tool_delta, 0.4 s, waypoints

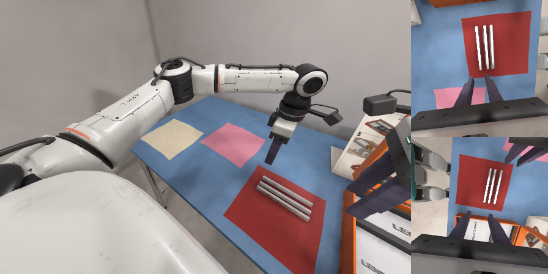R 317 284 135, 0 100 0, 63 0 78, 52. L 229 361 321, 0 100 0, -61 0 -79, 33. Base. Head 40 40. Camera 482, 0 64 77, 100 0 0

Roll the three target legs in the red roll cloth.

R496498500 L518497500501499503500 B498500513
